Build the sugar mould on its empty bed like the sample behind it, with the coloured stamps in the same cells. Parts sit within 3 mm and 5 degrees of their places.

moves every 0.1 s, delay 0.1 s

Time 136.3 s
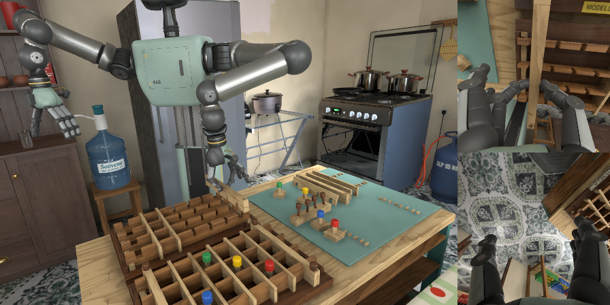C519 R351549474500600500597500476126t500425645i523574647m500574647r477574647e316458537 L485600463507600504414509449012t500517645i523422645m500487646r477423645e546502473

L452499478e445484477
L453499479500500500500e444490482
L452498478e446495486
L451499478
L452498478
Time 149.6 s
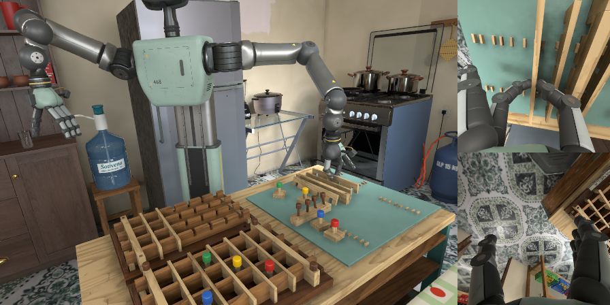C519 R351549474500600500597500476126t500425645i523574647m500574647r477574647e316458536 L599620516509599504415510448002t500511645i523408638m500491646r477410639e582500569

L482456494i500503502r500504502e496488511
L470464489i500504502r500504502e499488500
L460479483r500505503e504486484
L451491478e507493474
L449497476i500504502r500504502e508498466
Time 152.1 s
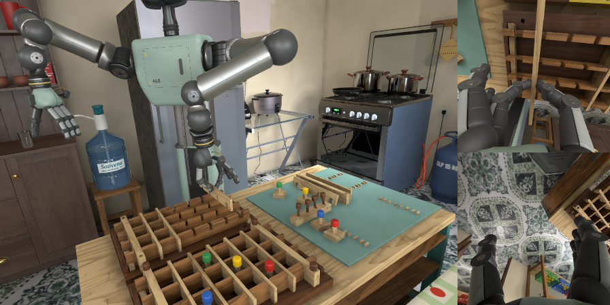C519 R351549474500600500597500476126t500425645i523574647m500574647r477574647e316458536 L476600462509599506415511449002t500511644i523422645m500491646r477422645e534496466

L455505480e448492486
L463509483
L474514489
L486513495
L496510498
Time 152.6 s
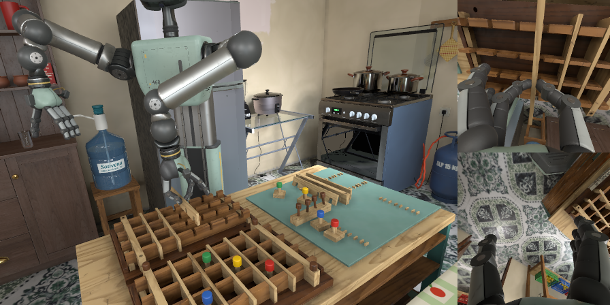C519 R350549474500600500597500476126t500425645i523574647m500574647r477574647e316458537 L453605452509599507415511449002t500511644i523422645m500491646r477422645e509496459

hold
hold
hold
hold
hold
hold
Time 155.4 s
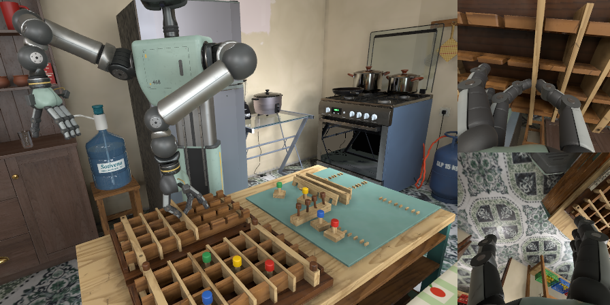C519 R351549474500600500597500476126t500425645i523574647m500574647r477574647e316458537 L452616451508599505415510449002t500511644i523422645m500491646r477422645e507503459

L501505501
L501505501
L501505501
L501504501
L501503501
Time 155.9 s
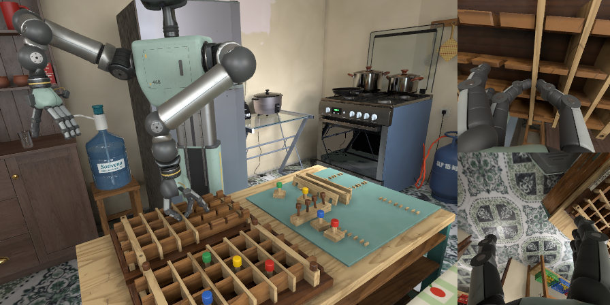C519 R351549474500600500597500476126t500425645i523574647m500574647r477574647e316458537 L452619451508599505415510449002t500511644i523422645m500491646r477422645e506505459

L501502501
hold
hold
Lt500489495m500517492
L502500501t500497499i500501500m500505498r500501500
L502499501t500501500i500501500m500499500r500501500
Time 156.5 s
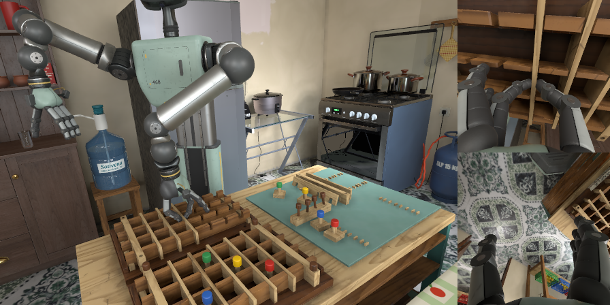C519 R350549474500600500597500476126t500425645i523574647m500574647r477574647e316458537 L452619451509599506415511449002t500511644i523421645m500491646r477421645e505506459

L501497501i500499500r500499500
L501492501t500501500i500499500r500499500
L503486501m500500499
L509481503t500503499i500501500m500497499r500501500
L518479506t500504499m500496499
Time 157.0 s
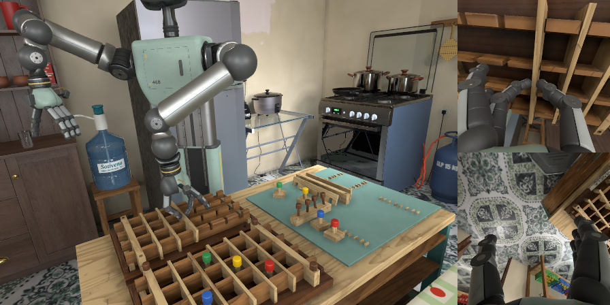C519 R350549474500600500597500476126t500425645i523574647m500574647r477574647e316458537 L453615451508599505415510449007t500514645i523420644m500489647r477420645e507504459

L533486512t500504499m500496500
L544494517t500502500i500489494r500488494e540491509
L551499520i500486492r500486492
L552499520i500482489r500484490
L551500520i500485490r500487490
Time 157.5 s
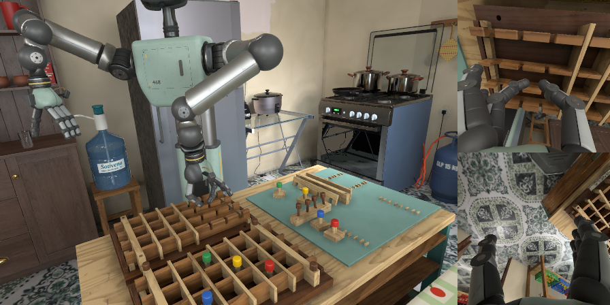C519 R351549474500600500597500476126t500425645i523574647m500574647r477574647e316458537 L474610459508600505415510449014t500517644i523412639m500485646r477411639e526498463

L550500520500500500500i500489492r500489492
L551499521i500494495e552506530
L552499521r500496497
L553500521500500500500i500498498
L551499520i500496496
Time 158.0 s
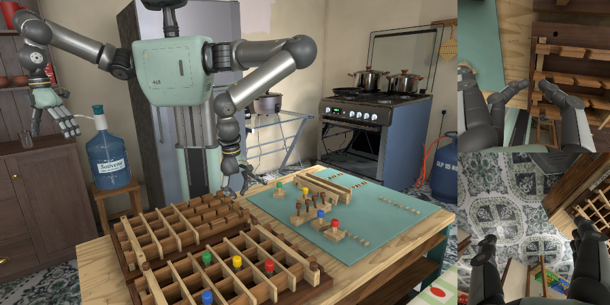C519 R351549474500600500597500476126t500425645i523574647m500574647r477574647e316458537 L501610469508600505414509449014t500517644i523401632m500485646r477398630e554500479

L551499521i500496496
L549500521
L550500520i500497498
L551499521
L551499521499500500500i500497497
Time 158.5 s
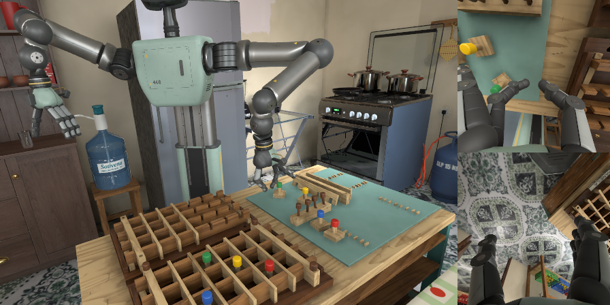C519 R351549474500600500597500476126t500425645i523574647m500574647r477574647e316458537 L529610480507600504414508449014t500517644i523399631m500485646r477398629e576502507

L550499521e519503561
L551499521500499500500i500499499
L550499521
L549499520
L550499521e501499546
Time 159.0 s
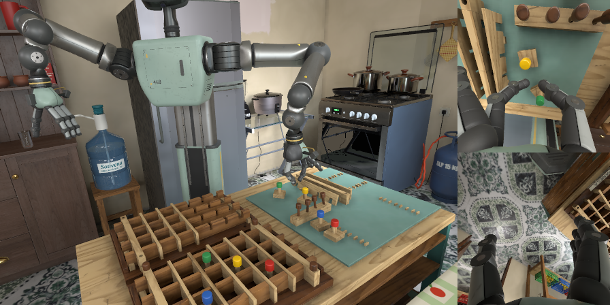C519 R351549474500600500597500476126t500425645i523574647m500574647r477574647e316458537 L557610490507600503415507448014t500517644i523397629m500485646r477398629e585503540

L551499521e498500540
L549500521e497499534
L549500521500500500500
L547502520
L539509517
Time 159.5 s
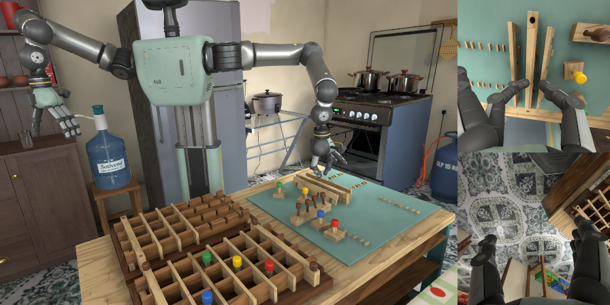C519 R351549474500600500597500476126t500425645i523574647m500574647r477574647e316458536 L585611501506600503415507448014t500517644i523397629m500485646r477398629e584502561

L528515512e499504504
L515515507
L505511503
L500505502
hold
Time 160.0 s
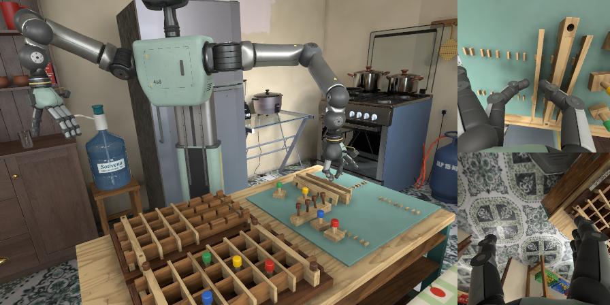C519 R351549474500600500597500476126t500425645i523574647m500574647r477574647e316458536 L595618505506600503415507448014t500517644i523397629m500485646r477398629e583503563

hold
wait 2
L499499501
L498499501
hold
hold
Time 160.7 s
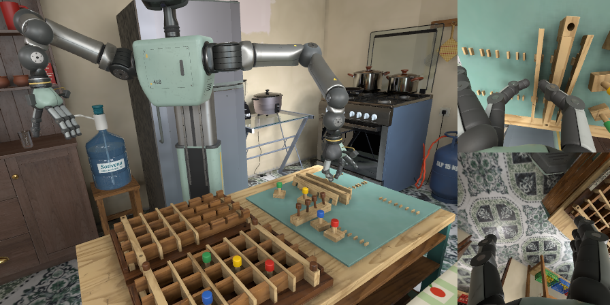C519 R351549474500600500597500476126t500425645i523574647m500574647r477574647e316458536 L595618505507600503415507448014t500517644i523397629m500485646r477398629e583503563

L499499501
hold
L497502505
L492508512
L490511515499500501500
L492510513
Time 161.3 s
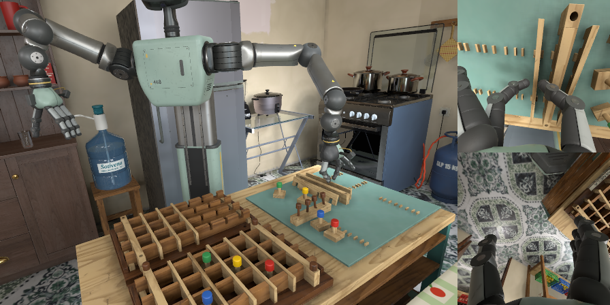C519 R351549474500600500597500476126t500425645i523574647m500574647r477574647e316458536 L593620508507600503415507448014t500517644i523397629m500485646r477398629e583503564

L495506509500500500500
L498503504
L499502502
hold
hold
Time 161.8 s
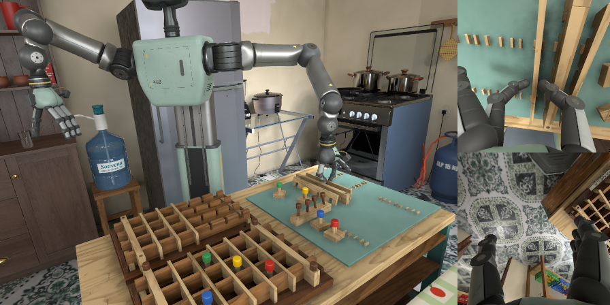C519 R351549474500600500597500476126t500425645i523574647m500574647r477574647e316458536 L591624511506600503415507448014t500517644i523397629m500485646r477398629e583503566

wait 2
Lm500501501
Lt500496501m500504501
Lm500504500
Lm500506500
Lt500495500m500506500
Lt500494500m500505500
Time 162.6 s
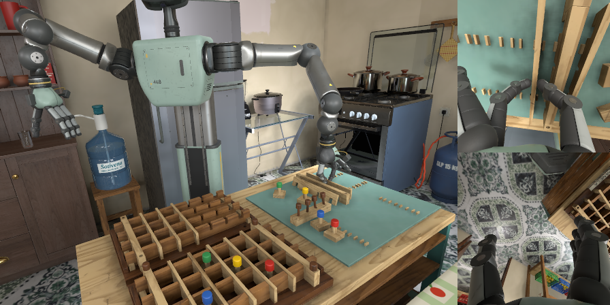C519 R351549474500600500597500476126t500425645i523574647m500574647r477574647e316458536 L591623511506600503415507448007t500514645i523397629m500489647r477398629e583503566

Lt500496499m500505498
Lt500491496i500504504m500514493r500502502
Lt500486492i500506505m500522487r500506505
Lt500485492i500506505m500524486r500508506
L499498501t500484492i500506505m500525486r500507506
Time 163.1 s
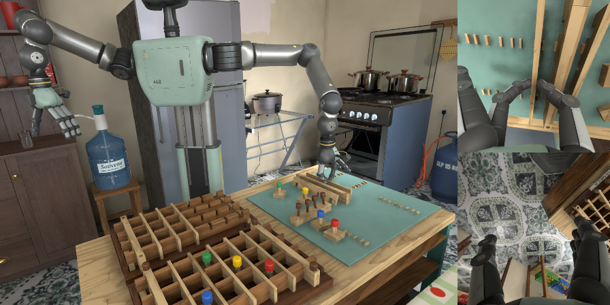C519 R351549474500600500597500476126t500425645i523574647m500574647r477574647e316458536 L591623511506600503415507448003t500512645i523400631m500491647r477399631e583503566

L499493501i500506505m500524487r500506505
L499485501i500507505r500507505e498499508
L498473501i500507505e497496511
L496463501e497489514
L488458498i500505503r500499499e497489510
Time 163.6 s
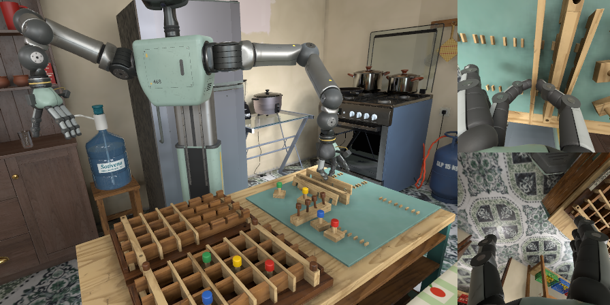C519 R351549474500600500597500476126t500425645i523574647m500574647r477574647e316458536 L591617511506600503415507448002t500511645i523409639m500492646r477412641e582502569

Re500500499 L479459492e499484501
L467471486e503484486
L457484482501500500500i500503502e506486474
L453493480e507493465
L451498481
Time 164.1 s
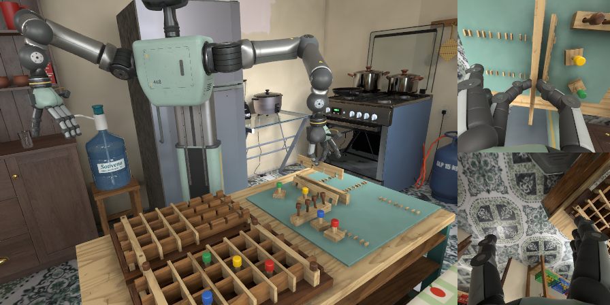C519 R351549474500600500597500476126t500425645i523574647m500574647r477574647e316459536 L577600506507600503415507448002t500511645i523414642m500492646r477416643e582494567

L451499481500500500500
L451499481i500499499e504503452
L452499481
L451500480500500500500
L451500480i500502501
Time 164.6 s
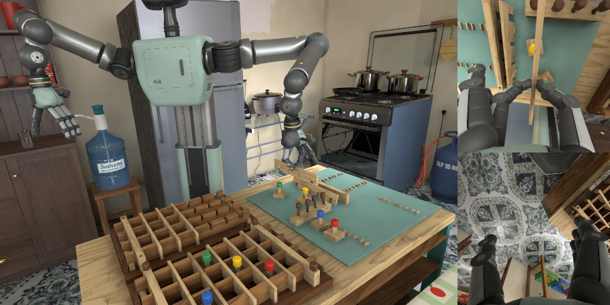C519 R351549474500600500597500476126t500425645i523574647m500574647r477574647e316458536 L551600495507600504415508448002t500511645i523416643m500492646r477416643e585495544

L451499480500501500500
L452499481
L450499481500500500500
L451499481
L450499480e467507440
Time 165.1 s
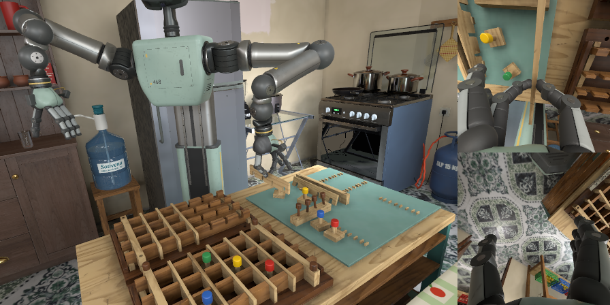C519 R351549474500600500597500476126t500425645i523574647m500574647r477574647e316458536 L524600484507600505414509449002t500511645i523417643m500492646r477416643e579504513

L451499480e460496440
L452498480500500499500e458488444
L451499481e452484447
Re500501499 L451499481e449480453
L452499481e447482461
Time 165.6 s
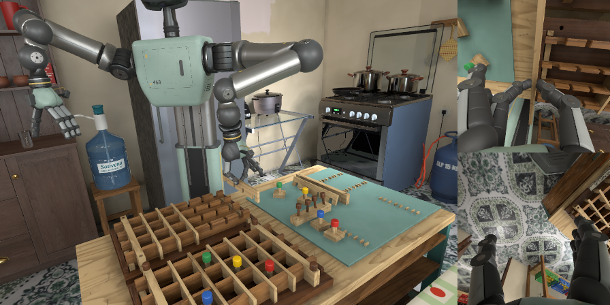C519 R351549474500600500597500476126t500425645i523574647m500574647r477574647e316458537 L498600473508600506415510449002t500511645i523417643m500492646r477416643e557502482

Re501499498 L452500481e445482466
L453502481500501500500e446489472
L454504481
L463511486
L473513489
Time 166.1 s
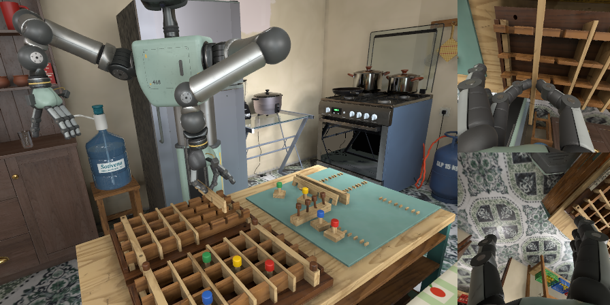C519 R351549474500600500597500476126t500425645i523574647m500574647r477574647e316458537 L472601462509599506414511450002t500511645i523417643m500492646r477416643e529495465

L486513494
L494510498
L500505500
L501501501
hold
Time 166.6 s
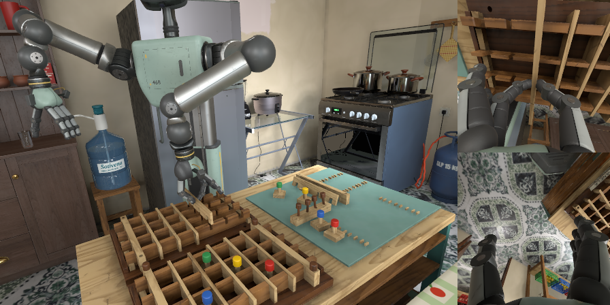C519 R351549474500600500597500476126t500425645i523574647m500574647r477574647e316458537 L464607458509599506414511450002t500511645i523417643m500492646r477416643e520499462

hold
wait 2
L501499501
L502499501
hold
hold
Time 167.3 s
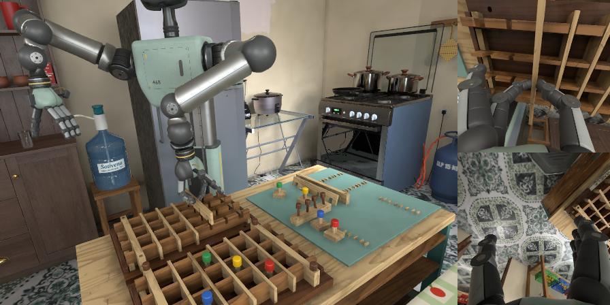C519 R351549474500600500597500476126t500425645i523574647m500574647r477574647e316458537 L464607458509599506414510450002t500511645i523417643m500492646r477416643e521499462

hold
L500500501
L501503501500499500500
L501505501
L501505501
L501505501
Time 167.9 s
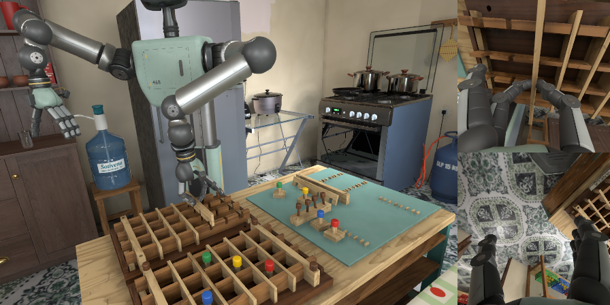C519 R351549474500600500597500476126t500425645i523574647m500574647r477574647e316458537 L464609458509599506415510449002t500511645i523417643m500492646r477416643e521500462

L501505502
L501505502
L501505501
L501505501500500501500
L500505501
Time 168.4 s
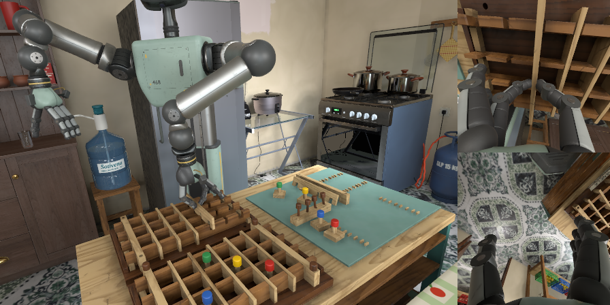C519 R351549474500600500597500476126t500425645i523574647m500574647r477574647e316458537 L464612458509599506415510449002t500511645i523417643m500492646r477416643e520502462

L500505501
L501505501
L501505501
L501505501
L501504501
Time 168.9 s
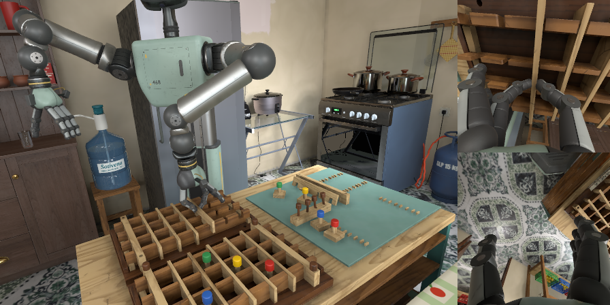C519 R351549474500600500597500476126t500425645i523574647m500574647r477574647e316458537 L464615458508599506415510449002t500511645i523417643m500492646r477416643e520504462

L500505501
L500505501
L501505501
L501504501
L500504501
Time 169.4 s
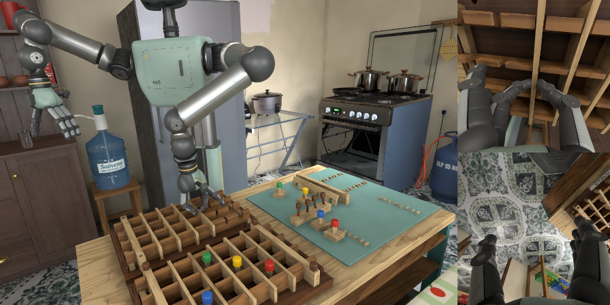C519 R351549474500600500597500476126t500425645i523574647m500574647r477574647e316458537 L464618458508599506415510449002t500511645i523417643m500492646r477416643e519506462

L500503501
hold
L501501501500500500500
hold
Lt500487494m500521489
L501500501t500494498m500509496r500498499
Lt500501500i500499500m500500501r500499500
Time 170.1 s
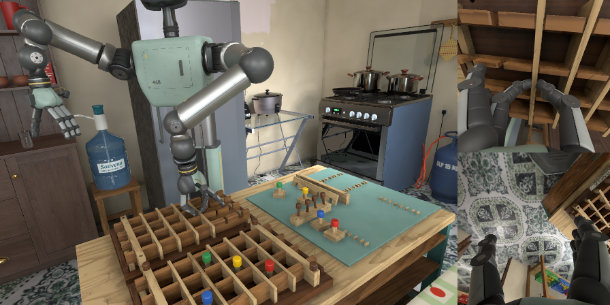C519 R351549474500600500597500476126t500425645i523574647m500574647r477574647e316458537 L464619458508599506415510449002t500511645i523417643m500492646r477416643e519507461

L501499501i500499500m500499500
L501497501t500501500i500501500
L501493500t500501500i500501500m500500499
L501487500t500502499i500497498m500498499r500497498
L505478502t500504499m500496499
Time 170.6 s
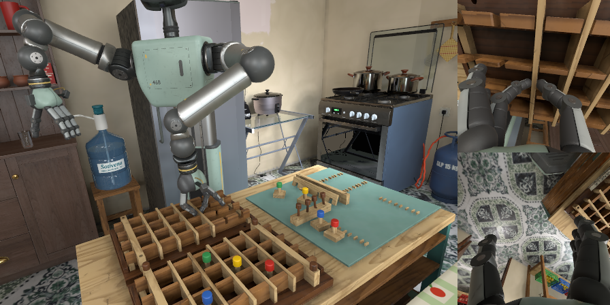C519 R351549474500600500597500476126t500425645i523574647m500574647r477574647e316458537 L464617458508599506415510449007t500513645i523417643m500489647r477415643e519506462

L511472505t500503500i500494496r500495497e513481502
L524475508t500502500i500490493m500497500r500490493e525482507
L537485512i500488491r500490493e536488512
L546493515i500488491r500494495
L550498517i500491493r500496496
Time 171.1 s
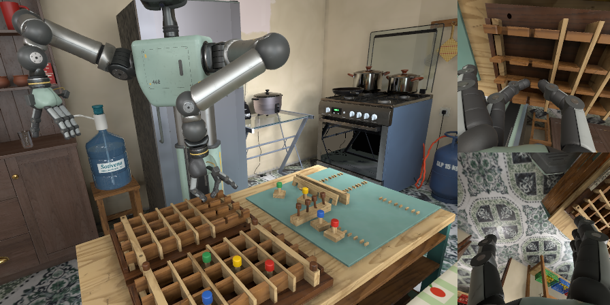C519 R350549474500600500597500476126t500425645i523574647m500574647r477574647e316458537 L476606462508600506415510449013t500516644i523405635m500486646r477405636e531498465

L550500518r500495495
L551499518r500493494
L550499518499500500500i500499499
L549500518
L550500518
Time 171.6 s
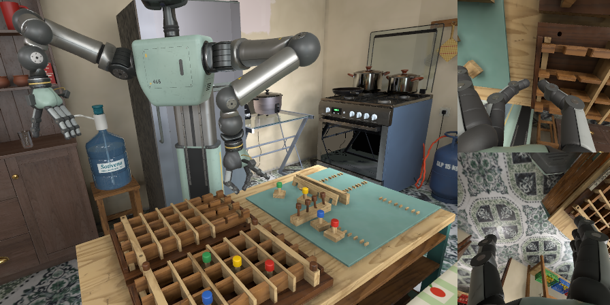C519 R351549474500600500597500476126t500425645i523574647m500574647r477574647e316458537 L504607471507600505414509449013t500516644i523398630m500486646r477398630e557498482

L549499517
L548499518
L548500518
L550500518
L550499518
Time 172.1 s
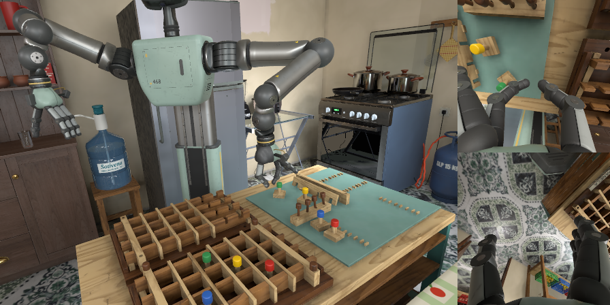C519 R351549474500600500597500476126t500425645i523574647m500574647r477574647e316458537 L531607480507600505414508449013t500516644i523398629m500486646r477398629e578501510

L549499519
L550499518e510500550
L549500518e506492542
L550500518e504490540
L547504517
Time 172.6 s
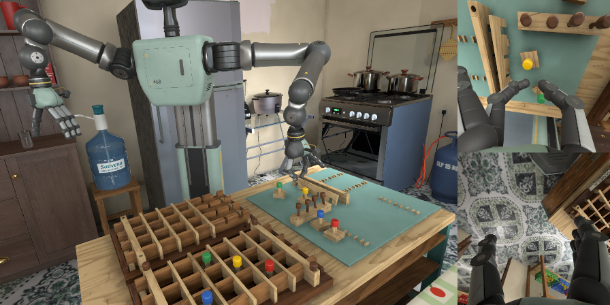C519 R351549474500600500597500476126t500425645i523574647m500574647r477574647e316458536 L558607489507600504414509449013t500516644i523398629m500486646r477398629e585502540

L545510517
L536517515
L524521510
L513518505
L504513502e501504498
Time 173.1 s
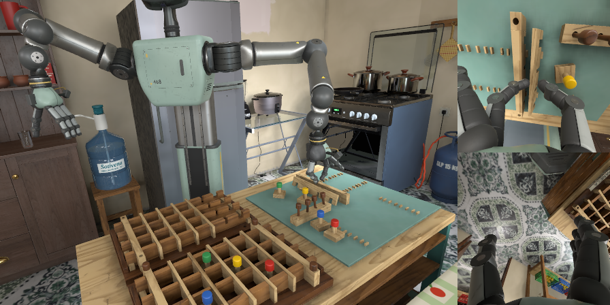C519 R351549474500600500597500476126t500425645i523574647m500574647r477574647e316458536 L578615496507600504415509449013t500516644i523398629m500486646r477398629e585500552

L500506502
hold
hold
hold
hold
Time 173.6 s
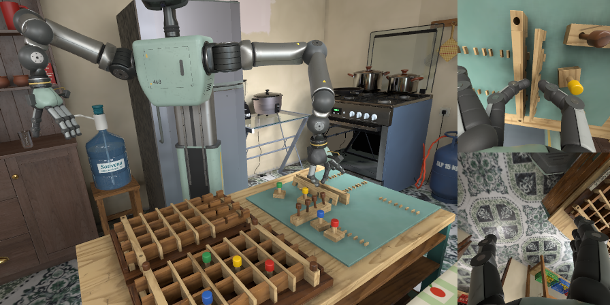C519 R351549474500600500597500476126t500425645i523574647m500574647r477574647e316458536 L578618496508600504415509449013t500516644i523398629m500486646r477398629e585501551

hold
hold
L498500501
hold
L498499501
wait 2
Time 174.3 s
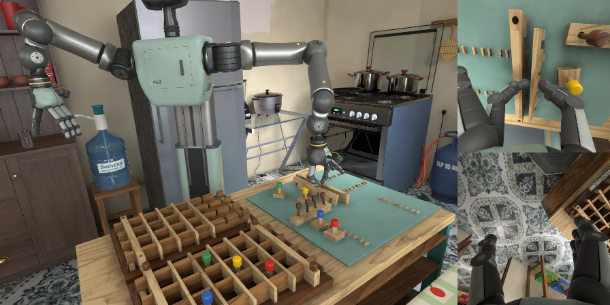C519 R351549474500600500597500476126t500425645i523574647m500574647r477574647e316458536 L578618496508600504415509449013t500516644i523398629m500486646r477398629e585501551

L496503506499500501500
L492507511
L492506511
L494503507
L495503505
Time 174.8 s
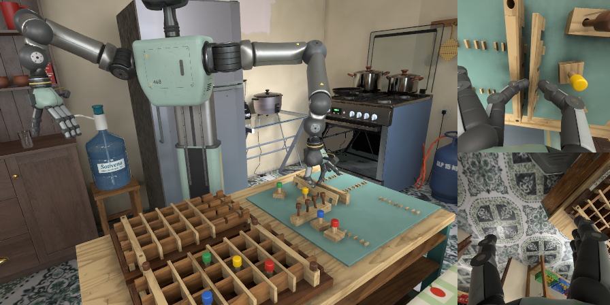C519 R351549474500600500597500476126t500425645i523574647m500574647r477574647e316458536 L575621499507600503414507449013t500516644i523398629m500486646r477398629e585501552

L495504504
L495505504
L496505504
L497504504m500501501
hold
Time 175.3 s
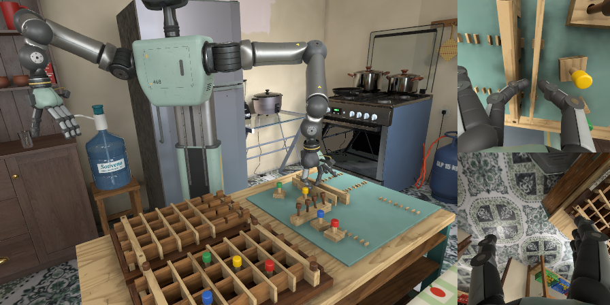C519 R351549474500600500597500476126t500425645i523574647m500574647r477574647e316458536 L573623501507600503414508449013t500516644i523398629m500485646r477398629e585501551

hold
hold
hold
hold
hold
